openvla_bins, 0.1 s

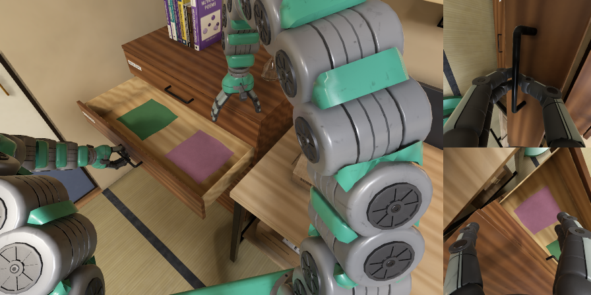R 47 -115 791, 0 65 76, -98 16 -14, 126, tips 0 -75 146, 12 74 147, -12 74 147. L -387 39 987, 47 5 88, 46 -87 -19, 0, tips 0 3 144, 12 -5 145, -12 -5 145. Camera 1488, 0 -65 -76

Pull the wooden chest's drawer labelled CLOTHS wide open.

124 130 128 128 124 123 229 128 132 128 128 125 128 128 125 128 128 128 129 128 128 128 0 128 135 132 128 123 130 128 123 130
